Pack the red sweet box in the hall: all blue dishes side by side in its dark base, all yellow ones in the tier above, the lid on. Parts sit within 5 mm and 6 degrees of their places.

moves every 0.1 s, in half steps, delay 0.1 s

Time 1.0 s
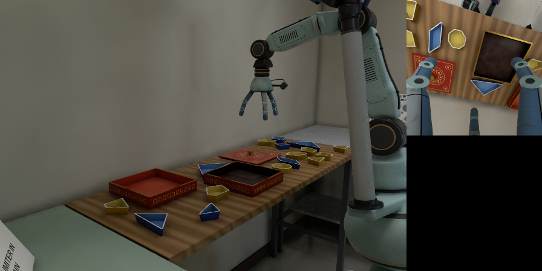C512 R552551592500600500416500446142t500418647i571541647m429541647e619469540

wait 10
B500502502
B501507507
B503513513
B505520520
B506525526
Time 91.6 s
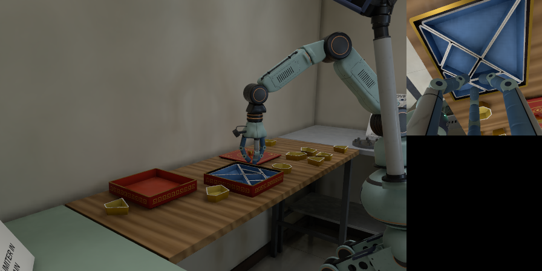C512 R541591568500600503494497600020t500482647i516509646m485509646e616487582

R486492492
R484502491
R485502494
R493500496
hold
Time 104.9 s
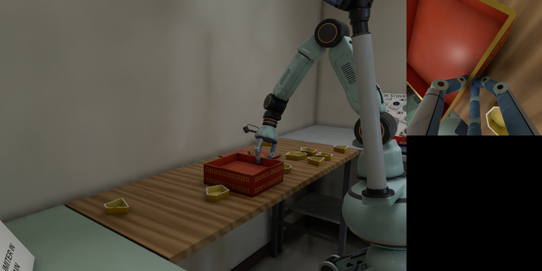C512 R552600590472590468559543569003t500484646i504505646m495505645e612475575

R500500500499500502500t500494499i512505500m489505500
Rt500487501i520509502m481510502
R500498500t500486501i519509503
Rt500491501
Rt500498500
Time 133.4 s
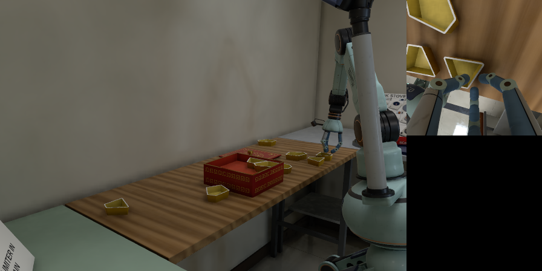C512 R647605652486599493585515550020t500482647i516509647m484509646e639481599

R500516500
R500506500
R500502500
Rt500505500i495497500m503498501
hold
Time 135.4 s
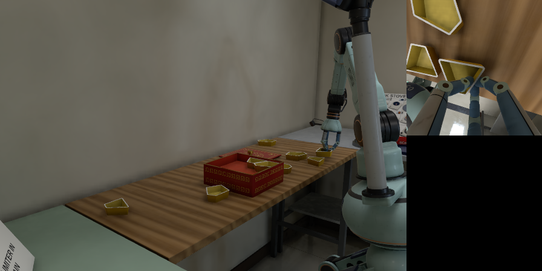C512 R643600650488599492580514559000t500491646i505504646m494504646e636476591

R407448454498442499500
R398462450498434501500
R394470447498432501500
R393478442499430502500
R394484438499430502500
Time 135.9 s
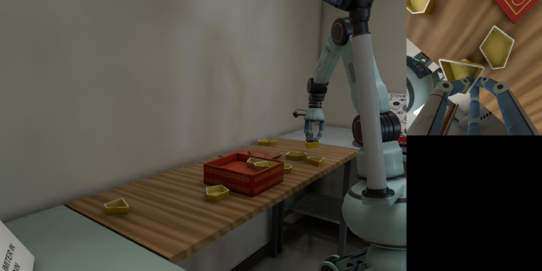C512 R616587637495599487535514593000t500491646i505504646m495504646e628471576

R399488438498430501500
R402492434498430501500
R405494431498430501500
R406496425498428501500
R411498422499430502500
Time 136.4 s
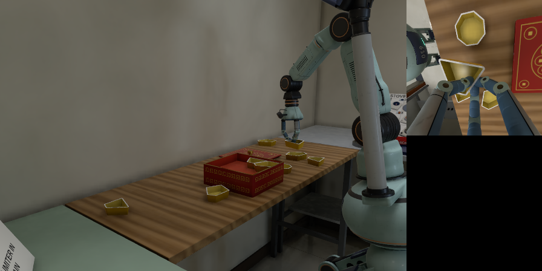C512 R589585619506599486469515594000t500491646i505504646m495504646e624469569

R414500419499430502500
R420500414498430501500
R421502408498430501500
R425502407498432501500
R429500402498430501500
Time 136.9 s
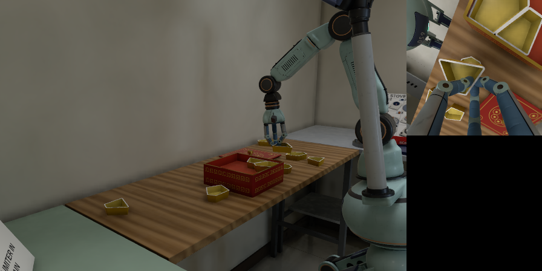C512 R566585595513599493417515554000t500491646i505504646m495504646e618470565

R434500399498430501500
R435502396498430501500
R437502396498430501500
R439502395498432499500
R450502408498442499500
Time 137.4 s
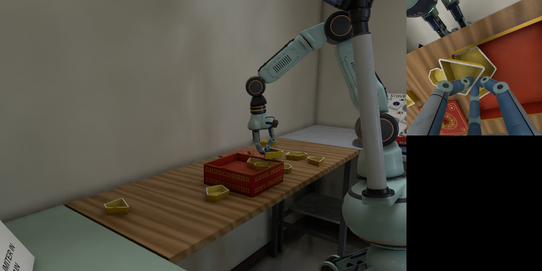C512 R550585570515599501401515497000t500491646i505504646m495504646e611472561

R459502423498450501500
R471504445498464501500
R481506464498476501500
R490506483498488499500
R497502495
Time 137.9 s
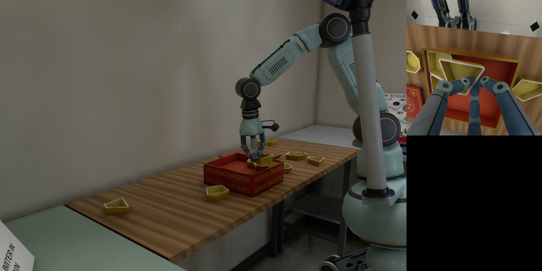C512 R539586551514599507411515456000t500491646i505504646m495504646e603475555

hold
R500500500
hold
R500504500499500498500
R500508500
R500512500499500498500
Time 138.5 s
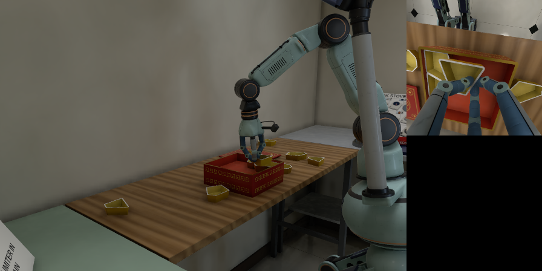C512 R539586551515599506412516456000t500491646i505504646m495504646e602475556

R500514500499500498500
R500520500
R500526500
R502528499
R504528499
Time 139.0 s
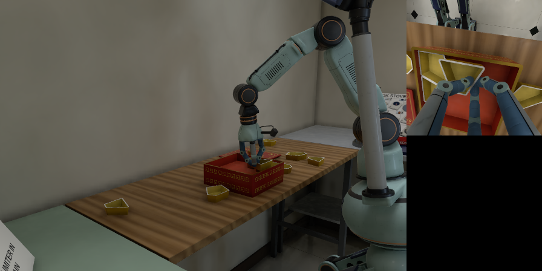C512 R539592551516599505412517456000t500491646i505504646m495504646e598477556

R506524502
R506520502
R504514501
R500508500
hold
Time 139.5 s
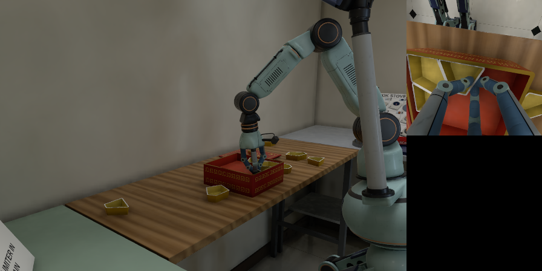C512 R540597551516599505412517456000t500491646i505504646m495504646e596478556

R500500500
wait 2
Rt500511494i487492491m513492491
Rt500501500i499500500m501500500
Rt500498500i502501500m498501500
Rt500496500i503502500m497502500
Rt500492499i508504499m493503499
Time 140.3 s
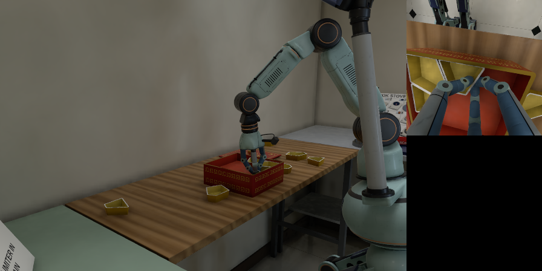C512 R540597551516599505412517456004t500489647i507506647m493506646e596478556

Rt500491499i508503500m493503500
Rt500495500
Ri504501501m496501501
Rt500501500
R498500499t500501500
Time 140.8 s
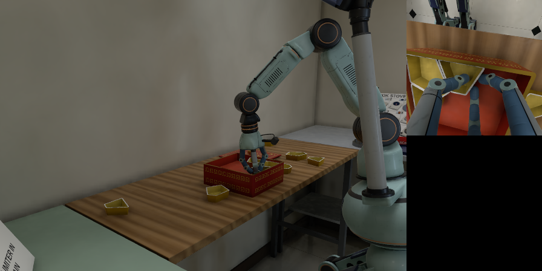C512 R540598551516599505412517456020t500481646i515509647m485509646e596478556

R496494499
R498484499
R500474500
R500468500
R486466492500502500500
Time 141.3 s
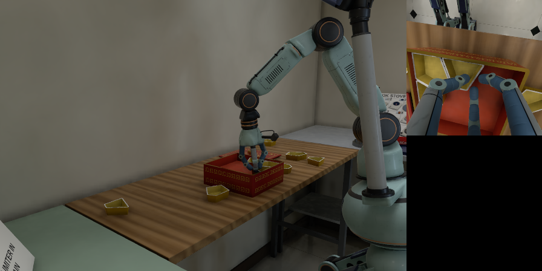C512 R540593551516599505412516456020t500482646i515509647m485509646e598477556

R464470478500510500500
R440480463500518500500
R415490452502524501500
R403500445502526501500
R400502442502528501500
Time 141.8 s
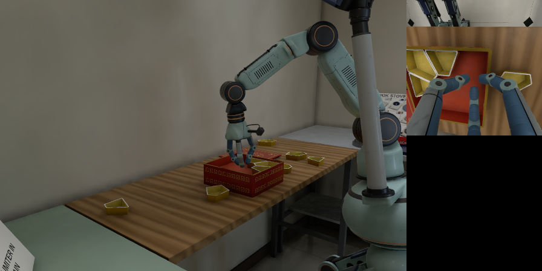C512 R522588541517599503406517472020t500482646i515509647m485509646e588484551

R402506442502528501500
R404514443501526502500
R414526450499522502500
R434536461499518502500
R455540475499512502500
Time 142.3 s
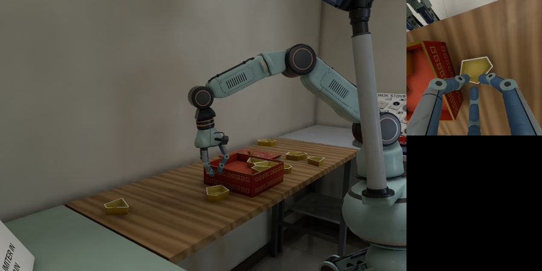C512 R498593527518598501402518494020t500482646i515509647m485509646e569504542

R478536488499506502500
R493526496
R498512499
hold
hold
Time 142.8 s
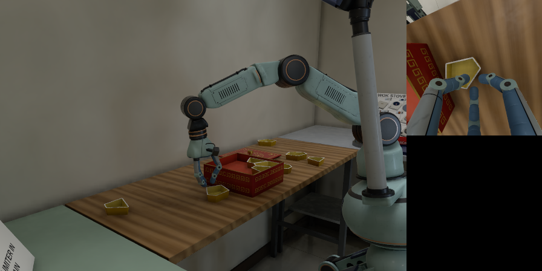C512 R495599525517599500402517496020t500482646i515509647m485509646e566508541

R498508499
R498516499502502501500
R498524499
R499530498
R498534499
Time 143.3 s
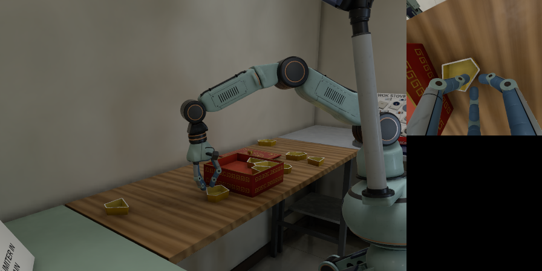C512 R495603525517599501401517497020t500482646i515509647m485509646e565510540

R500532500
R500524500
R500516500
R500508500
hold
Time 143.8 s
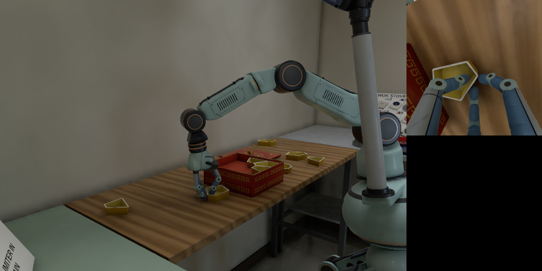C512 R495609525517599501401517497020t500482646i515509647m485509646e563513540

hold
Rt500504500i496497500m504498500
hold
Rt500505500i495497500m504498500
Rt500505500i495497500m504498500
Rt500504500i495497500m504498500
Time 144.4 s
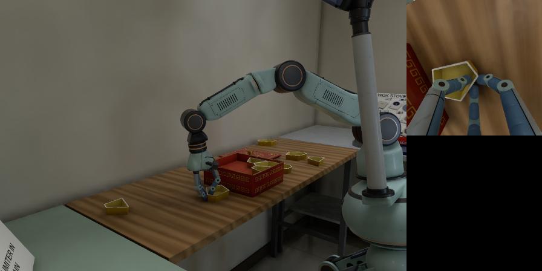C512 R495609525517599501401517497009t500487646i511506647m489506647e563513540

Rt500505500i495497500m504498500
Rt500499500i494497499m505497500
Ri495497499m503498500
Rt500509495i490493493m509494494
Rt500518491i481488485m518489486
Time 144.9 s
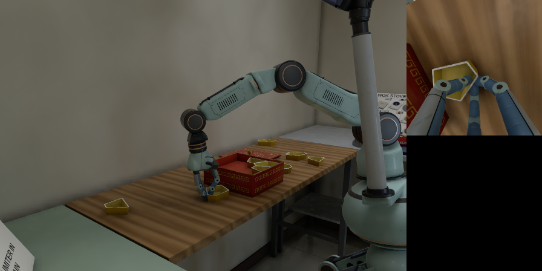C512 R495609525517599501401517497002t500488647i506504647m493504647e563513540

Rt500523487i475485478m525486479
R500496500
R500480500
R500460500
R500430500
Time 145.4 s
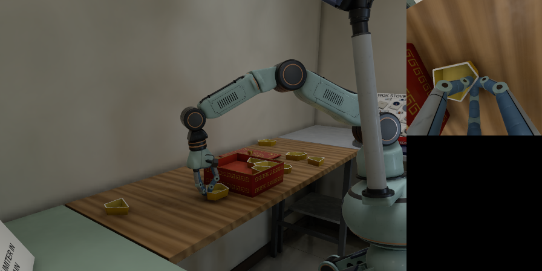C512 R495605525517599501401517497000t500490646i505504646m494504646e564511540

R503410505500498500500
R516410527500494500500
R531430556500488500500
R546462585501482498500
R554488601501478498500
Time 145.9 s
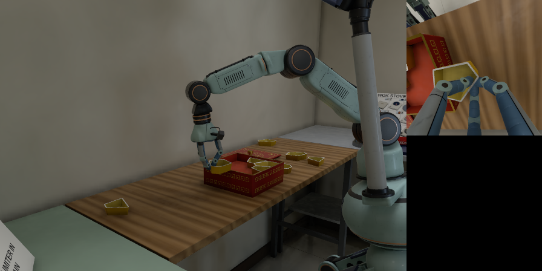C512 R501585536516599502402516489000t500490646i504504646m494504646e574497547

R557498611501476498500
R559500611501476498500
R559500611501476498500
R558500609501476498500
R549500594502478499500
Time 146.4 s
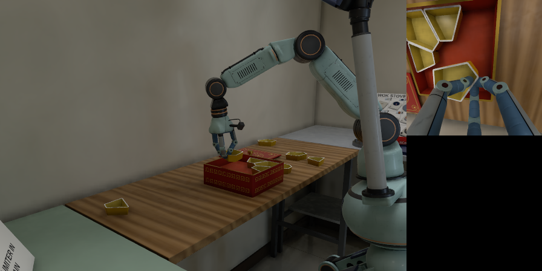C512 R515585564516599505406516469000t500490646i504504646m494504646e584488557

R541500577502482499500
R531504556502488501500
R519506538500492500500
R509504519501496498500
hold
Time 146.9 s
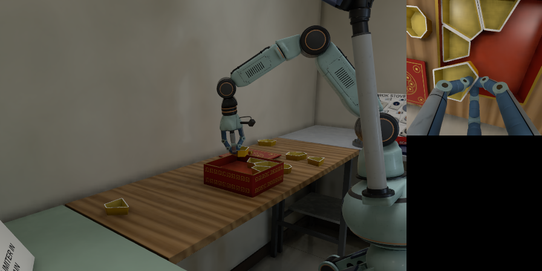C512 R525586581515599507411516457000t500490646i504504646m494504646e592483564

hold
hold
R501504498502498499500
R502508499504498499500
R502512501
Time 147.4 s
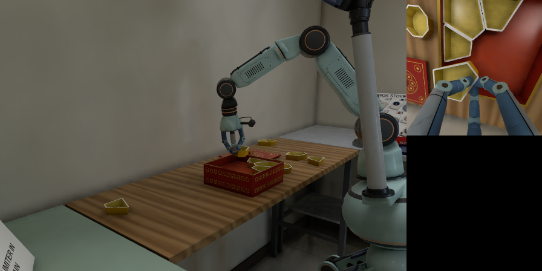C512 R525587580515598509412518456000t500490646i504504646m494504646e591483564

R500514500502500501500
R500520500
R500524500
R499526502
R501528504
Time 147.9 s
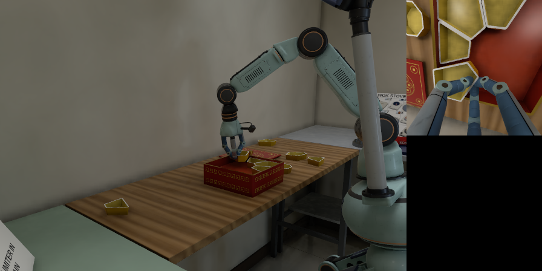C512 R525593581515598510412518456000t500490646i504504646m494504646e589485564

R501526504
R499520504
R499514502
R500506500
R500502500
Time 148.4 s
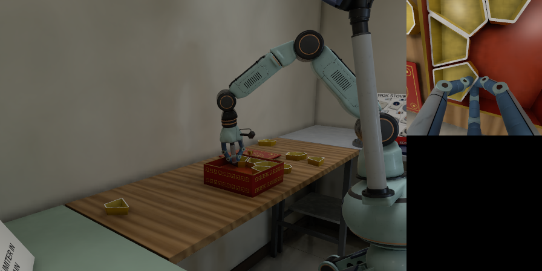C512 R525598581515598510412518456000t500490646i504504646m494504646e587487565

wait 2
Rt500516491i481489486m518489487
Rt500506497i493496496m507496496
Rt500499500i501500500m499500500
Rt500497500i503501500m497501500
Rt500495500i504502500m496502500
Rt500494500i507503500m495503500
Ri507503500
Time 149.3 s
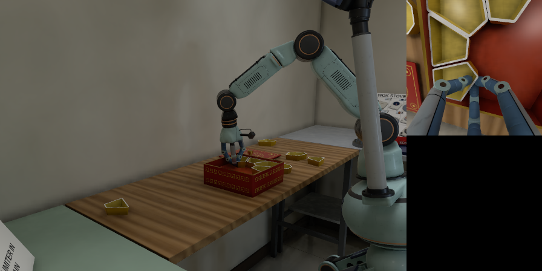C512 R525598582515598510412518456007t500486646i508506646m491506646e587487565

Rt500499500i505502500m497502500
Rt500501500
R501500498t500502500
R501498496
R501488496
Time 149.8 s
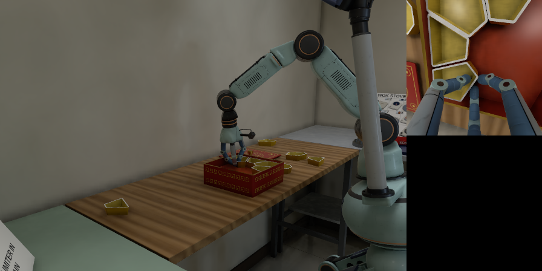C512 R525598581515598510412518456015t500484647i514508646m487508646e587487565

R501476498
R500464500
R500454500
R500448500m499500500
R503452503t500497500i502501500m497501500
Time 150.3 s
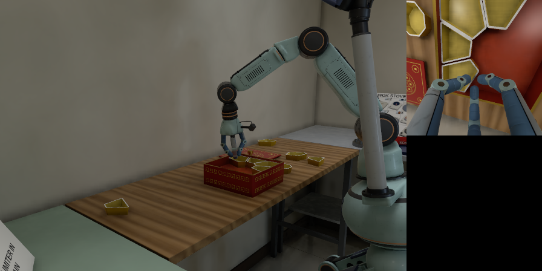C512 R525587581515598510412518456015t500484647i514508646m487508646e592483564

R515470512500510500500
R529490524500522500500t500498500
R551500541498536499500
R569502558498550499500
R585500568500562500500
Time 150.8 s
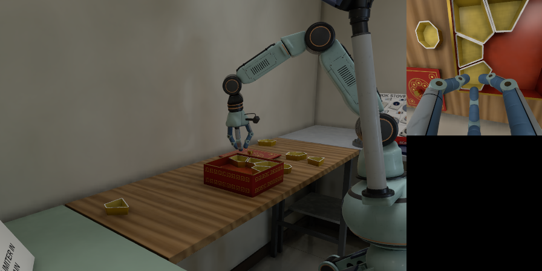C512 R536583589517598505403517480020t500482647i515509646m484509646e599479567

R594500573500568500500
R597500570500568500500
R600500568500568500500
R602500567500568500500
R601502562500568500500
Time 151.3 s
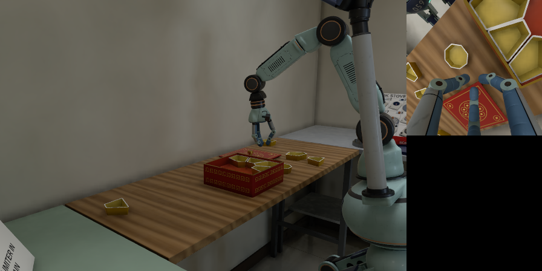C512 R563583608515599494411516543020t500482647i515509646m484509646e614473571

R605504557501568498500
R606504553501568498500
R608506552500568500500
R610510546500566500500
R612512545502568499500
